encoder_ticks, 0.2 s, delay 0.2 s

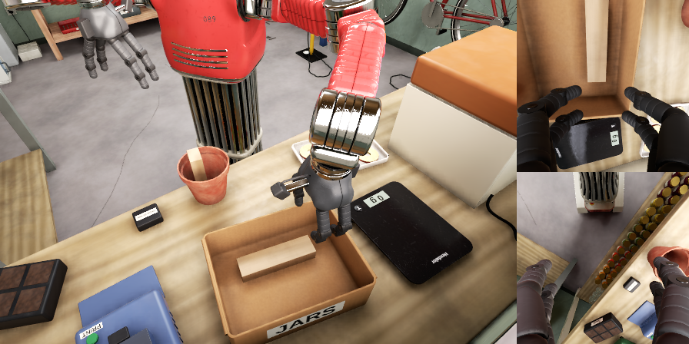R joints 108 11 -77 90 105 -106 -8, 449 24 1140, 0 0 -100, 0 100 0, 126, tips 18 -74 147, 18 74 147, -18 74 147, -18 -74 147. L joints 109 49 -111 46 -71 97 -143, 580 525 1013, -12 -10 -99, -73 -66 16, 55, tips 18 35 147, 18 -35 147, -18 -35 146, -18 35 146. Torso joints 421. Camera 931 589 1486, -62 -31 -72, -39 92 -5
3278,2176,1174,3071,3239,847,1961,126,18,-74,147,18,74,147,-18,74,147,-18,-74,147,3284,2608,783,2573,1241,3151,426,55,18,35,147,18,-35,147,-18,-35,146,-18,35,146,421

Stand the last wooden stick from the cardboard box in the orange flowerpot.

3278,2176,1174,3071,3239,847,1961,126,18,-74,147,18,74,147,-18,74,147,-18,-74,147,3278,2610,751,2580,1263,3119,423,54,18,35,146,18,-35,146,-18,-35,146,-18,35,146,421
